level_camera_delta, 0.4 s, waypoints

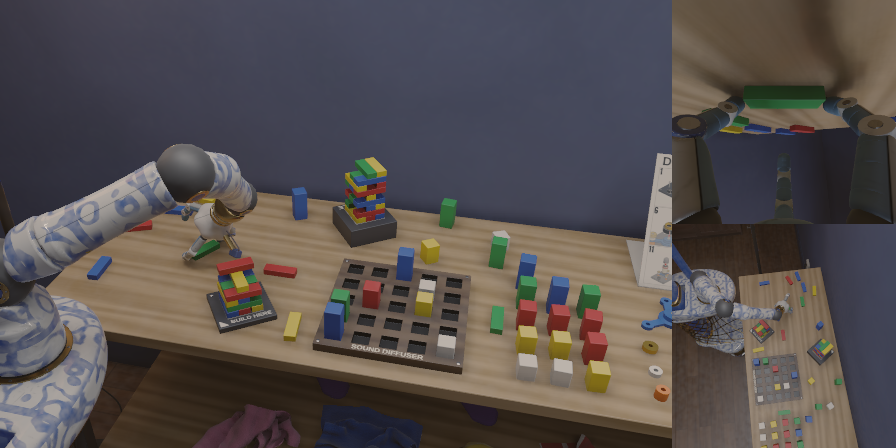R -332 886 1317, -52 71 47, -85 -36 -40, 96, tips 0 -57 147, 49 29 147, -47 27 147. Base. Camera 915, 0 54 84, 100 0 0

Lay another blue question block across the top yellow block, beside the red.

R500494500500500500503t500499500i501501500m497502500 B500500500
